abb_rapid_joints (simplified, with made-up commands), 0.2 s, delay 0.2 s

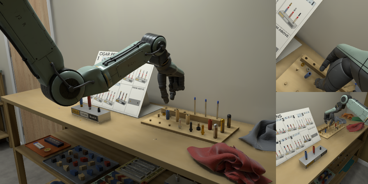R joints -11 20 91 10 -73 -15, 684 177 113, 4 2 -100, 89 45 4, 13, tips 19 34 148, 21 79 150, 8 53 90, -13 48 80. Torso joints 766. Camera 134 -702 414, 41 88 -26, 90 -43 -4
MoveAbsJ [-11.5,19.6,91.3,10.0,-72.7,-14.6], v10, fine, tool0;
g_MoveTo 12.6;
Set_thumb [19.1,33.9,148.2];
Set_index [20.7,78.6,150.3];
Set_middle [8.0,52.5,89.6];
Set_ring [-13.4,48.1,79.7];
Set_torso [766.4];

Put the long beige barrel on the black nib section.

MoveAbsJ [-8.2,22.1,85.4,12.1,-69.6,-18.5], v150, fine, tool0;
g_MoveTo 12.5;
Set_index [20.5,77.6,150.3];
Set_middle [7.9,52.7,89.3];
Set_ring [-13.4,48.0,79.3];
